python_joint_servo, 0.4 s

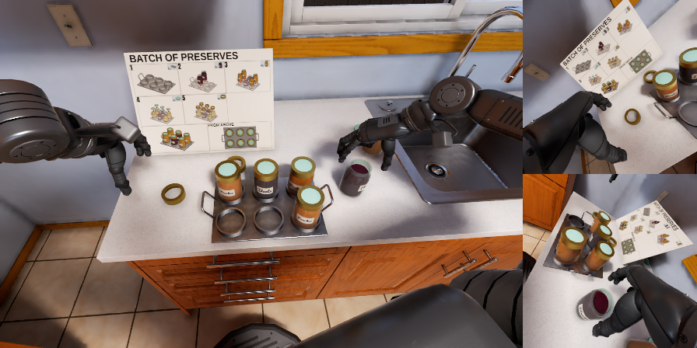R joints 110 93 -117 105 113 -55 -46, 370 -413 119, 0 0 -100, 65 76 0, 89, tips 15 -5 124, 24 98 126, 7 99 125, -10 40 66, -21 39 60. L joints 97 44 -91 118 65 -70 59, 454 99 201, 0 0 -100, -94 34 0, 86, tips 15 4 124, 24 -97 125, 7 -98 125, -10 -40 66, -22 -39 59. Torso joints 389. Base. Head -20 50. Camera 64 -28 567, 61 -22 -76, -34 -94 0
right.servo_j([1.919, 1.615, -2.048, 1.841, 1.972, -0.952, -0.804])
right.gripper.move(0.089)
right.move_thumb(0.015, -0.005, 0.124)
right.move_index(0.024, 0.098, 0.126)
right.move_middle(0.007, 0.099, 0.125)
right.move_ring(-0.010, 0.040, 0.066)
right.move_little(-0.021, 0.039, 0.060)
left.servo_j([1.689, 0.766, -1.586, 2.059, 1.134, -1.225, 1.037])
left.gripper.move(0.086)
left.move_thumb(0.015, 0.004, 0.124)
left.move_index(0.024, -0.097, 0.125)
left.move_middle(0.007, -0.098, 0.125)
left.move_ring(-0.010, -0.040, 0.066)
left.move_little(-0.022, -0.039, 0.059)
torso.move(0.389)
base.move(0.000, 0.000, 0.000)
head.move(-0.351, 0.868)

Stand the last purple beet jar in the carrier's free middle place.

right.servo_j([1.868, 1.597, -2.082, 1.824, 1.988, -0.877, -0.848])
right.gripper.move(0.051)
right.move_thumb(0.015, 0.015, 0.124)
right.move_index(0.024, 0.078, 0.125)
right.move_middle(0.007, 0.078, 0.125)
left.gripper.move(0.087)
left.move_index(0.024, -0.098, 0.126)
left.move_middle(0.007, -0.099, 0.125)
left.move_ring(-0.010, -0.041, 0.066)
left.move_little(-0.022, -0.039, 0.060)
